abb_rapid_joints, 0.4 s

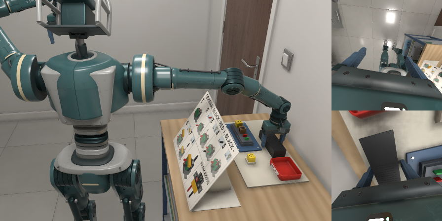R joints 52 92 -111 42 -38 56 -76, 145 -780 28, 1 0 -100, -15 99 0, 74. L joints 142 42 -110 104 -50 97 -122, 376 179 433, 0 0 -100, 0 -100 0, 110. Torso joints 486. Base. Camera -951 -313 887, 85 2 -53, 2 -100 0
T_ROB_R: MoveAbsJ [52.4,91.9,-111.3,42.3,-37.9,55.7,-75.5], vmax, fine, tool0;
T_ROB_R: g_MoveTo 73.6;
T_ROB_L: MoveAbsJ [142.1,41.7,-110.5,104.0,-50.0,97.2,-122.2], vmax, fine, tool0;
T_ROB_L: g_MoveTo 110.0;
Set_torso [486.5];
Set_base [0.0,0.0,0.0];

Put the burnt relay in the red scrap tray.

T_ROB_R: MoveAbsJ [54.7,102.3,-96.2,54.2,-56.8,62.6,-65.2], vmax, fine, tool0;
T_ROB_R: g_MoveTo 65.6;
T_ROB_L: MoveAbsJ [142.1,41.7,-110.5,103.9,-50.0,97.2,-122.2], vmax, fine, tool0;
Set_base [0.0,0.1,0.0];
